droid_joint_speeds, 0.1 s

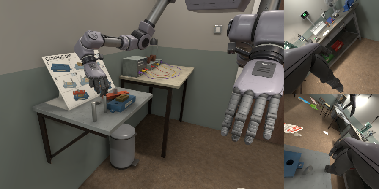R joints 18 18 77 56 -91 -82, 486 -296 133, 0 4 -100, 17 98 4, 32, tips 15 24 124, 23 71 125, 5 71 124, -11 40 66, -27 38 59. L joints 14 1 100 0 -76 0, 551 274 233, 0 0 -100, -100 0 0, 96, tips 15 12 123, 26 -105 124, 5 -106 125, -16 -106 122, -40 -102 103. Torso joints 687. Base. Camera 943 313 417, -73 -58 -36, -63 77 4

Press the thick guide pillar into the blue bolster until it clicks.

[0.30, -0.11, -0.53, -0.10, 0.23, -0.04, 0.68, -0.009, -0.105, 0.036, 0.002, 0.059, 0.016, 0.000, 0.050, 0.026, 0.000, 0.000, 0.000, 0.000, 0.000, 0.017, -0.02, 0.00, 0.02, 0.00, -0.01, 0.00, 0.00, 0.000, 0.000, 0.000, 0.000, 0.000, 0.000, 0.000, 0.000, 0.000, 0.000, 0.000, 0.000, 0.000, 0.000, 0.000, 0.000, 0.000, 0.000, 0.00]
